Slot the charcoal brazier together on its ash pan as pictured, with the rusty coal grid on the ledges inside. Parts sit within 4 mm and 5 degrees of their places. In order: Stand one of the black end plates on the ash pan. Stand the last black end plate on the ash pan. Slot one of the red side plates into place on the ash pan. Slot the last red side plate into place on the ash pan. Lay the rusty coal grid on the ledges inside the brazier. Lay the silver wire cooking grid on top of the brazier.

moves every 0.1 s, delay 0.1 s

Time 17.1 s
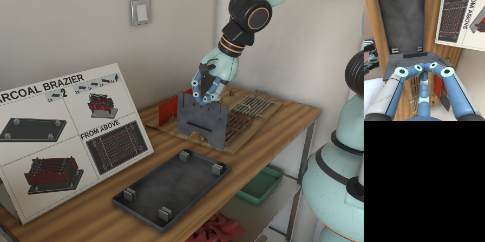C526 R515581438463590521465465587000t500495646i505504645m490505646e600463422

R505521496501500501500
R503511498501500501500
hold
R501499499
hold
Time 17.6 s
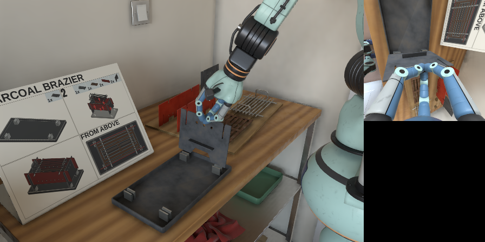C526 R517591436460589523465462586000t500495646i505504645m490505646e592465422

R501499500
hold
R500500501502500501500
R498501502503500501500
R498503501503501501500
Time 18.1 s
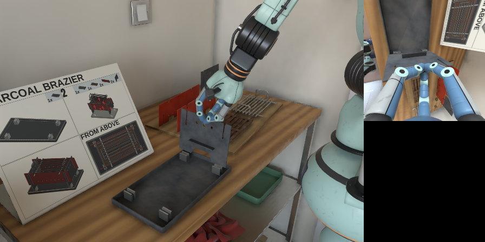C526 R517591436460588524466461586000t500495646i505504645m490505646e592465422

R499507501
R500509500501500501500
R501509499
R501507499
R502505499
